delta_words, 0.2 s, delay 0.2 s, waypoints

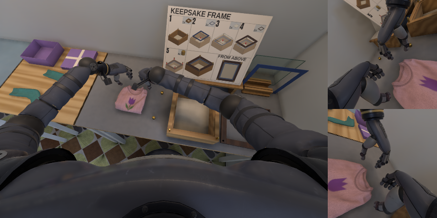R -101 620 433, -4 100 6, -55 -7 83, 48, tips 15 15 125, 21 78 126, 4 79 125, -13 78 121, -28 81 109. L -221 619 457, 5 100 4, -74 6 -67, 48, tips 15 -15 124, 21 -78 125, 4 -79 125, -13 -79 121, -27 -81 110. Base. Head 0 66. Camera 1468, 0 91 41, 100 0 0

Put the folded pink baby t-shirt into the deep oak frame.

R left 9 down 14 near 17 tipnear 1 open 2t500499500i500501500m500501500r500501500l500501500 L left 5 down 14 near 21 tipnear 1 open 2t500501500i500499500m500499500r500499500l500499500 B500500501 E501500
